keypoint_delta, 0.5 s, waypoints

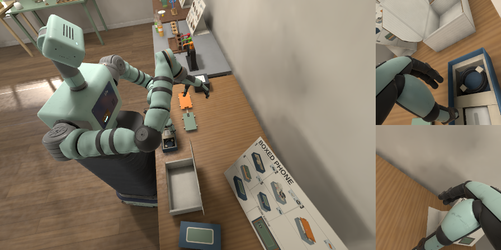R -15 537 573, 0 100 0, 99 0 -10, 81, tips 13 -10 103, 18 89 104, 3 90 105. L -182 821 598, 0 100 -1, -64 1 77, 45, tips 12 -10 105, 18 -68 106, 4 -67 106. Base. Camera 1692, -7 79 60, 100 9 0

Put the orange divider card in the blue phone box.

R500500502500500499500500499t500500500i500500500m500500500 L520502633525502473482499504t500490499i500513499m500513499 B500500500
